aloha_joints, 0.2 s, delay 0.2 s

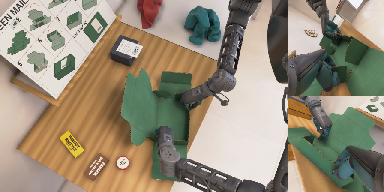R joints 13 17 -85 98 -26 -68 81, 271 85 56, 6 8 -99, 97 24 8, 0, tips 17 35 123, 21 48 125, 3 46 122, -12 44 120. L joints -12 42 -19 93 91 -47 -117, 379 244 53, 41 -15 -90, 10 99 -13, 0, tips 16 -35 105, 19 -50 108, 6 -45 62, -10 -43 55. Torso joints 552. Base. Camera 346 551 1138, 11 -41 -91, -98 -18 -4
[-0.216, 0.731, -0.340, 1.631, 1.591, -0.815, -2.038, 0.00, 0.016, -0.035, 0.105, 0.019, -0.050, 0.108, 0.006, -0.045, 0.062, -0.010, -0.043, 0.055, 0.229, 0.296, -1.491, 1.718, -0.455, -1.187, 1.421, 0.00, 0.017, 0.035, 0.123, 0.021, 0.048, 0.125, 0.003, 0.046, 0.122, -0.012, 0.044, 0.120, 0.552, 0.000, 0.000, 0.000]

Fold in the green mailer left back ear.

[-0.246, 0.714, -0.331, 1.611, 1.605, -0.790, -2.067, 0.00, 0.019, -0.048, 0.098, 0.024, -0.032, 0.094, 0.006, -0.045, 0.063, -0.010, -0.043, 0.055, 0.226, 0.294, -1.495, 1.704, -0.462, -1.180, 1.428, 0.00, 0.020, 0.063, 0.111, 0.018, 0.026, 0.113, 0.005, 0.040, 0.118, -0.011, 0.042, 0.119, 0.550, 0.000, 0.000, 0.000]
